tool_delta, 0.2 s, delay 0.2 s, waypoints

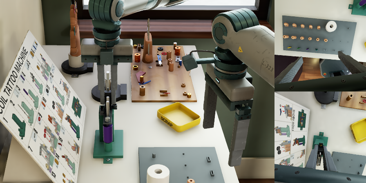R -70 638 1055, 0 100 -1, 100 0 2, 17. L 189 589 804, 0 100 0, -26 0 97, 128. Base. Camera 767, 1 50 86, 100 -1 0

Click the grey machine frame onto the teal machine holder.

R500500505500502499483 L501501501 B501500500
